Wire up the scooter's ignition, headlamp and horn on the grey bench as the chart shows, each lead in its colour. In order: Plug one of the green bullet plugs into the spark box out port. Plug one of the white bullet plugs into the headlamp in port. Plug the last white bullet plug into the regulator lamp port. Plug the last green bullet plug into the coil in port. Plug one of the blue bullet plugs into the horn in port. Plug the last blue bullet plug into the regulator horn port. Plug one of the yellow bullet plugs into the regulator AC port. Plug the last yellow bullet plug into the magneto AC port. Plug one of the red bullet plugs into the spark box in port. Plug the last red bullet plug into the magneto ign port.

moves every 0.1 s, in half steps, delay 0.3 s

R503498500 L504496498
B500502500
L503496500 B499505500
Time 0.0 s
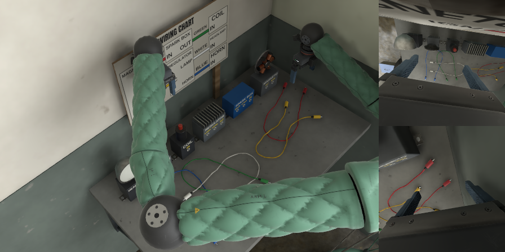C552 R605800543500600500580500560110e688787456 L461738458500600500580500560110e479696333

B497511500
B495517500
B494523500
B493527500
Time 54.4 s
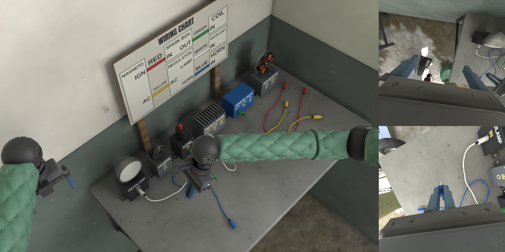C552 R482793402470594482451501587012e625755419 L392738372500600500580500560110e410697247

R479526550503572500500
R479528547503572500500
R480528545502570501500
R479532547500570500500
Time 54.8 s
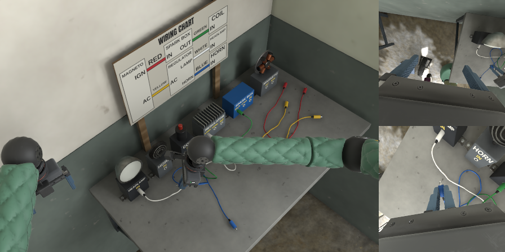C552 R476798414466594500500501600012e621761413 L392738372500600500580500560110e410697247

R472538552500566500500
R468540554503556500500
R470536545503538500500
R478526531503516500500
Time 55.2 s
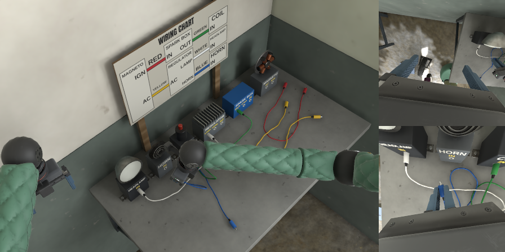C552 R471805424470594516551501586012e614767404 L392738372500600500580500560110e410697247

R489512517500504500500
hold
R501496498
hold
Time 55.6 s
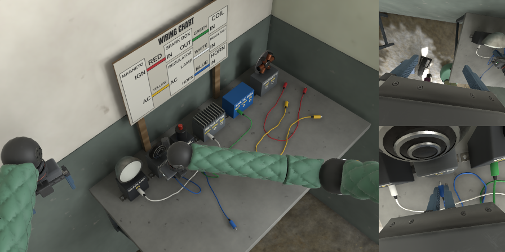C552 R465813434477594525573500568012e603768399 L392738372500600500580500560110e410697247

hold
hold
R499496504e482488506
R497496510503502500500
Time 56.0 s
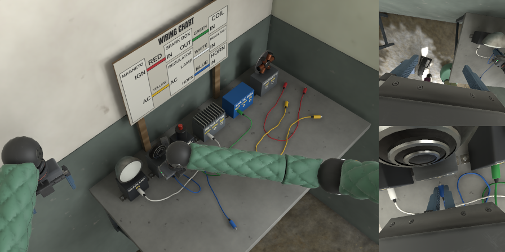C552 R464813435477594525573500568012e603768399 L393738372500600500580500560110e410697247

R496496512
R494498508
R491496511
R489496514502500504500
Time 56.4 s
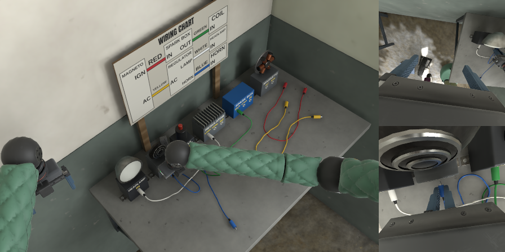C552 R464813436477594525574500568012e602766400 L392738372500600500580500560110e410696247

R482498519505498507500
R480498522507498508500
R481498521
hold
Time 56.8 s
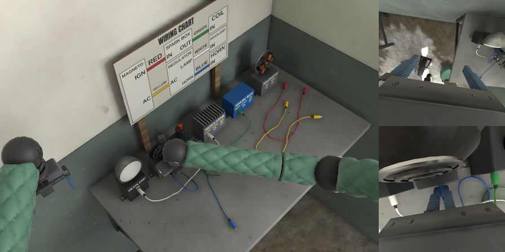C552 R462813438477594526574499567012e600766400 L393738372500600500580500560110e410697247

R490498513503500505500
R499496504500500503500
R503496500
R504496498500500500500
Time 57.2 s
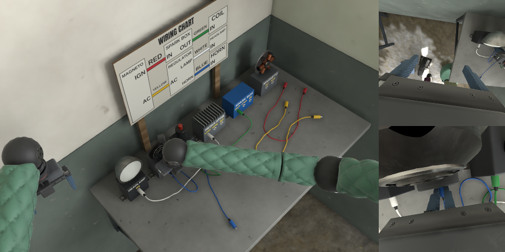C552 R462813438477594526574499568012e598765400 L393738372500600500580500560110e410697248

R502496497
R502496497
hold
hold
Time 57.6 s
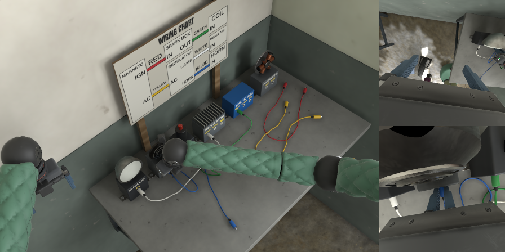C552 R462813438477594526574499568012e599766400 L392739373500600500580500560110e410697247

R502496497499500502515
hold
hold
hold
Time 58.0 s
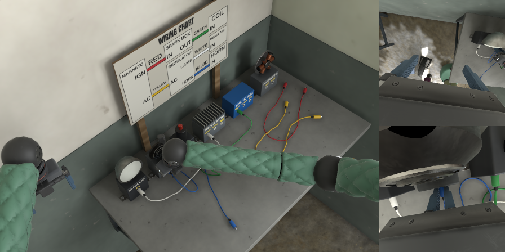C552 R462813438477594526574499567012e599766400 L392738372500600500580500560110e410696247

R506494499
R511478493
R518462484500496500500
R533454468500476500500
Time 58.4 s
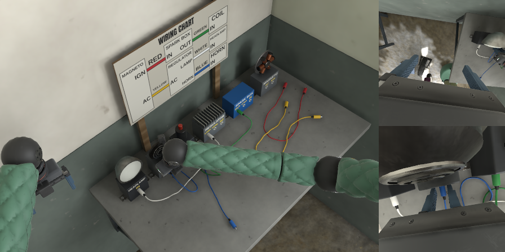C552 R462813438477594526574500567027e600766400 L392738372500600500580500560110e410696247

R546458455500454500500e549492531
R550476453500440500500e557486537
R547494453500430500500
R545506456498428499500
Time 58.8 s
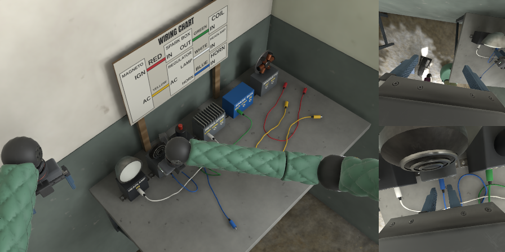C552 R465807434475594524569500573027e605766401 L392738372500600500580500560110e410696247

R545508456498426499500
R545506456498428499500
R547506456498426499500
R549504454499426502500
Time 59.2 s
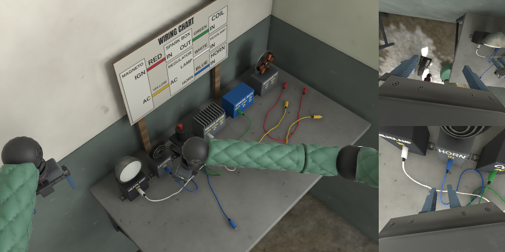C552 R475805424467594510528499596027e619763409 L393738372500600500580500560110e410696247

R550504456499426502500
R549504457498428499500
R549506457498428499500
R551506458498426499500
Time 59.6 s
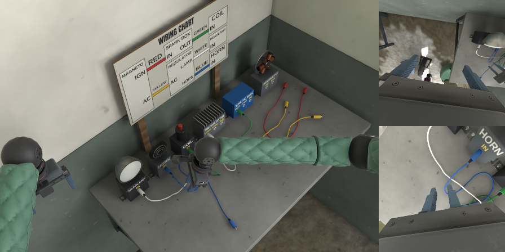C552 R484807415467594492475499597027e629759415 L392738372500600500580500560110e410696247

R551504458498428499500
R553504458498428499500
R552504460500428500500
R552504462500428500500
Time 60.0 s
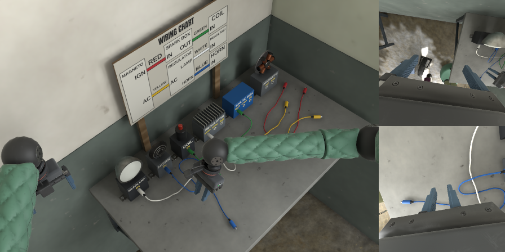C552 R494808406476594477429499571027e634754421 L392738372500600500580500560110e410696247

R554504461498428499500
R554504461498428499500
R551504464500428500500
R549506467500432500500
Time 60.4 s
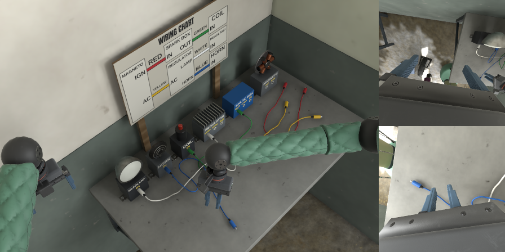C552 R504810397491594468403500525027e636749425 L392738372500600500580500560110e410696247

R545504469500440500500
R537502476498452499500
R525500484498466499500
R513498493500484500500
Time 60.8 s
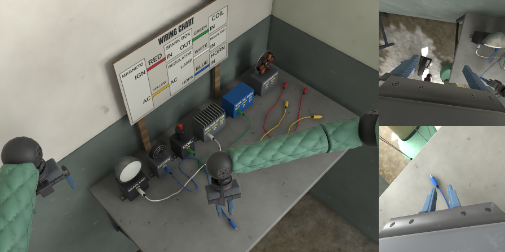C552 R514811389509594468404500474027e634746428 L392738372500600500580500560110e410696247

hold
R503498500500500500500
hold
R501500498
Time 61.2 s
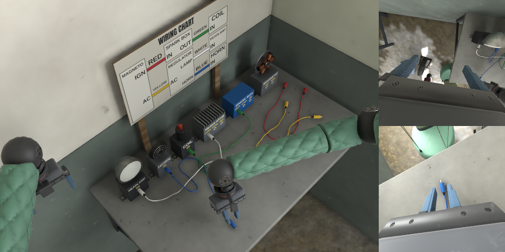C552 R520812385517594471414500449027e633744429 L392738372500600500580500560110e410696247

R504516498
R504534498
R504544498
R504540498500500500500
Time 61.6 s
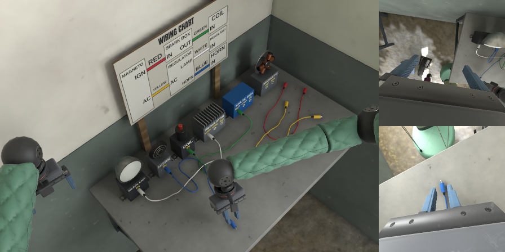C552 R520812385517594471414500449027e633744429 L392738372500600500580500560110e410696247

R504524498
R503508500
hold
R503496500500500500474
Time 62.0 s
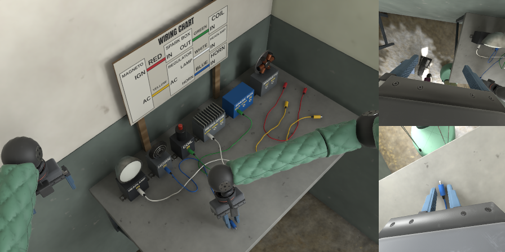C552 R520820385518594471414500449027e633747427 L392738372500600500580500560110e410696247

hold
hold
hold
hold
hold
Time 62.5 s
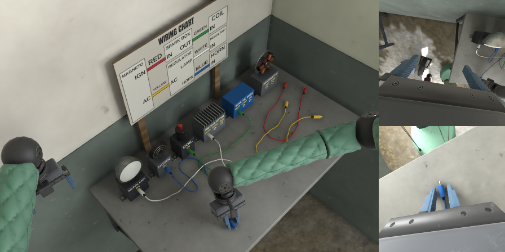C552 R520822385518594471414500449025e633747426 L392738372500600500580500560110e410696247

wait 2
R503474500
R503448500500504500500
R500412500500522500500
R500390500500542500500
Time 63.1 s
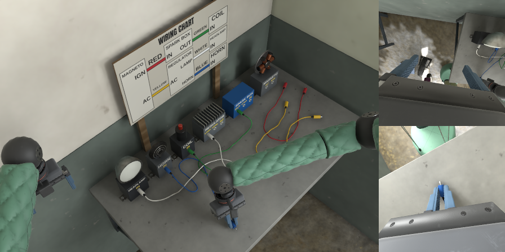C552 R520822385518594471414500449012e633747426 L392738372500600500580500560110e410696247

R498384509500558500500
R498398522500568500500e534482514
R496426548499576502500
R494454572499578502500
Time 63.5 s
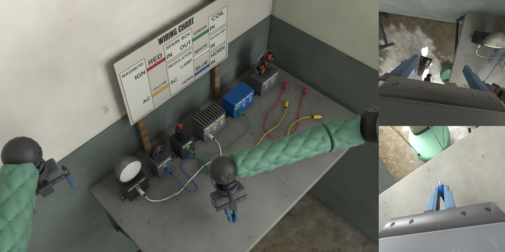C552 R520805385513594469407500463012e637744429 L392738372500600500580500560110e410696247

R497484592498576499500
R497500604500576500500
R497506610502574501500
R497506610502574501500
